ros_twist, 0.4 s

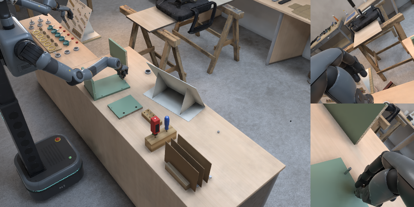R 685 -109 46, -1 0 -100, 92 40 -1, 0, tips 17 41 123, 24 54 125, 6 52 124, -14 43 56. L 555 422 339, 11 3 -99, -96 -26 -11, 36, tips 17 -21 124, 26 -73 125, 6 -73 124, -15 -74 121. Base. Camera -251 -1741 1466, 45 59 -67, 80 -61 1

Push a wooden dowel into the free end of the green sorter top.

right_twist: {linear: {x: 0.002, y: 0.000, z: -0.018}, angular: {x: 0.00, y: 0.00, z: 0.00}}
right_gripper: {position: 0.000}
right_thumb: {thumb_x: 0.000, thumb_y: 0.000, thumb_z: 0.000}
right_index: {index_x: 0.000, index_y: 0.000, index_z: 0.000}
right_middle: {middle_x: 0.000, middle_y: 0.000, middle_z: 0.000}
right_ring: {ring_x: 0.000, ring_y: 0.000, ring_z: 0.000}
left_twist: {linear: {x: 0.000, y: 0.000, z: 0.000}, angular: {x: 0.00, y: 0.00, z: 0.00}}
left_gripper: {position: 0.036}
left_thumb: {thumb_x: 0.000, thumb_y: 0.000, thumb_z: 0.000}
left_index: {index_x: 0.000, index_y: 0.000, index_z: 0.000}
left_middle: {middle_x: 0.000, middle_y: 0.000, middle_z: 0.000}
left_ring: {ring_x: 0.000, ring_y: 0.000, ring_z: 0.000}
cmd_vel: {linear: {x: 0.000, y: 0.000}, angular: {z: 0.000}}
